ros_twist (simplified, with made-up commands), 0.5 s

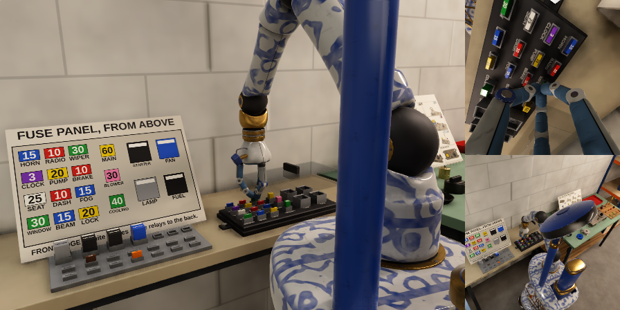R 488 79 55, 0 0 -100, 98 20 0, 0, tips 0 -11 147, 7 1 145, -6 1 145. Base. Camera -384 394 376, 94 -27 -22, -29 -96 -3

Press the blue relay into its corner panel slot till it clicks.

twist: {linear: {x: -0.019, y: 0.065, z: 0.078}, angular: {x: 0.00, y: 0.00, z: 0.00}}
gripper: {position: 0.046}
thumb: {thumb_x: 0.000, thumb_y: -0.037, thumb_z: 0.001}
index: {index_x: 0.034, index_y: 0.022, index_z: 0.001}
middle: {middle_x: -0.037, middle_y: 0.022, middle_z: 0.002}
cmd_vel: {linear: {x: 0.000, y: 0.000}, angular: {z: 0.000}}
